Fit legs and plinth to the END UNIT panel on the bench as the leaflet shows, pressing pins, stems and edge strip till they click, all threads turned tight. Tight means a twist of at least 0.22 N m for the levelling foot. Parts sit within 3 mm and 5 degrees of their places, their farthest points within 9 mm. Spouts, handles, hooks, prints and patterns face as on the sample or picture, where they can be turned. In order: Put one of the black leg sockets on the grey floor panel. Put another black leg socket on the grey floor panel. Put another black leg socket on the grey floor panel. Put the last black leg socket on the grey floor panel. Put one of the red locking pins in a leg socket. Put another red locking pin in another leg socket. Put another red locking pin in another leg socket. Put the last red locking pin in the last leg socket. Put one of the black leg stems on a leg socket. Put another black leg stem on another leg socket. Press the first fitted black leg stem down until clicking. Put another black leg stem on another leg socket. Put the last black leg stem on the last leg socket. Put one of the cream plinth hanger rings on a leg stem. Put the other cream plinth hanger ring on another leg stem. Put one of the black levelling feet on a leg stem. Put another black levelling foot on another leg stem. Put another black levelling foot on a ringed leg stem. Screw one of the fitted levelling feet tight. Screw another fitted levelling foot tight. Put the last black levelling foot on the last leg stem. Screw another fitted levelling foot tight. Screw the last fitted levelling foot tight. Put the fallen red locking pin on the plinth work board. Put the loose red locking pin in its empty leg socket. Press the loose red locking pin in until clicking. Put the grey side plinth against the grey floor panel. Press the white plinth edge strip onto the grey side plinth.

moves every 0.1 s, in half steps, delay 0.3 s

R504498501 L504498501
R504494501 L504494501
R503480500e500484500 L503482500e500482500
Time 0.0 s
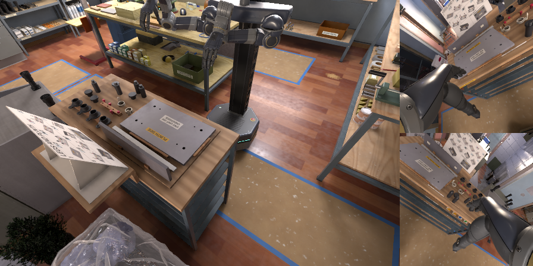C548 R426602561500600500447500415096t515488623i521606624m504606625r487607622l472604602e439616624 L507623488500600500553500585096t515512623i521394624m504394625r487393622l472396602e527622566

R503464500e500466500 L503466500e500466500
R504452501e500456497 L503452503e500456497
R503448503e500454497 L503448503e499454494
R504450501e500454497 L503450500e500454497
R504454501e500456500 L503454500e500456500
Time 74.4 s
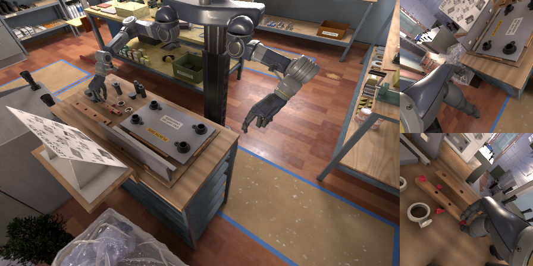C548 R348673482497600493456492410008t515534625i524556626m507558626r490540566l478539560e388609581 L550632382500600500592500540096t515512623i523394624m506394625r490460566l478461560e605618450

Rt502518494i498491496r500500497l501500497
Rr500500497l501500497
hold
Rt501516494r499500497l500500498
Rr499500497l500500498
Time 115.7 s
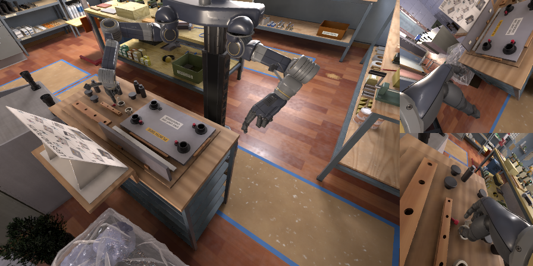C548 R367670475500600500449500586013t515527624i515566625m506543575r490540566l478539560e378594524 L550632382500600500592500540096t515512623i523394624m506394625r490460566l478461560e605617450

hold
hold
hold
hold
R500500503
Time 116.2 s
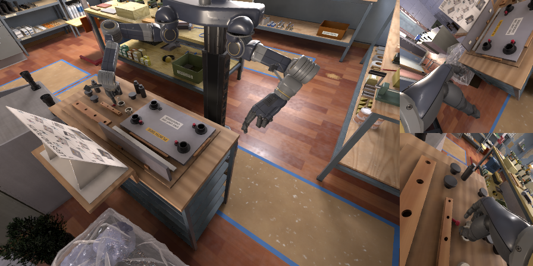C548 R366672476500600500450500586013t515527624i515566625m506543575r490540566l478539560e378596524 L550632382500600500592500540096t515512623i523394624m506394625r490460566l478461560e605617450

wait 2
R493506499
R488512495
R490516497
R496518499
R497516500
R499514502e502500491
Re501502496
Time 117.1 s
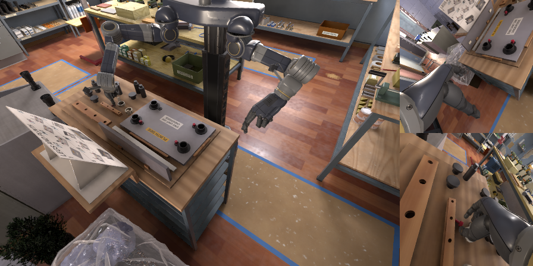C548 R365674475500600500449500586013t515527624i515566625m506543575r490540566l478539560e378597523 L550632382500600500592500540096t515512623i523394624m506394625r490460566l478461560e605617450

R500502503
hold
Rt500503500i500496500
Rt500504500
Rt500504500i500495500
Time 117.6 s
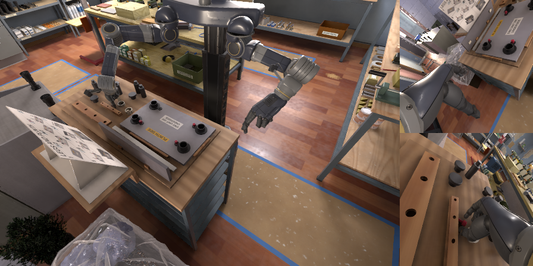C548 R364678475500600500449500586013t515527624i515566625m506543575r490540566l478539560e378599523 L550632382500600500592500540096t515512623i523394624m506394625r490460566l478461560e605617450

Rt499503500i500495500
Rt499503500i500495500
Rt500503500i501495500
Rt500504500i501494500
Rt501502499i501495498
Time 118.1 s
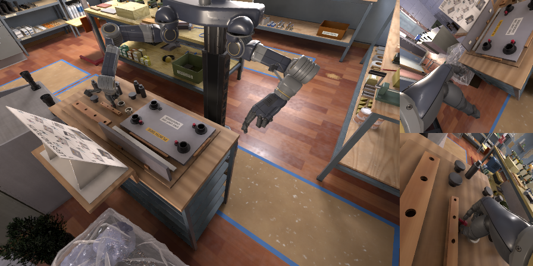C548 R364678475500600500450500586006t515531624i515561626m506543574r490540566l478539560e378599523 L550632382500600500592500540096t515512623i523394624m506394625r490460566l478461560e605617450

Rt501507498i501491497m500500497r500500498l501500498
Rt501512496i502487495r500500497
Rt501513496i502489496m500500497l501500497
Rt502514496i502488496m500500497r500500497
Rm500500497r500500497l501500497
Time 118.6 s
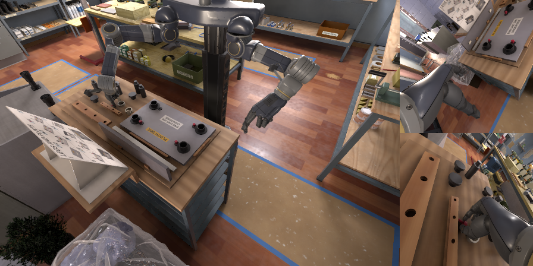C548 R364678475500600500449500586004t515532624i516557625m506543574r490540565l479539559e378599523 L550632382500600500592500540096t515512623i523394624m506394625r490460566l478461560e605617450

Rm500500497
Rm500500497r500500497l500500498
R500498503m500500497l500500498
R500488503m500500497r499501497l500500498
R499476502
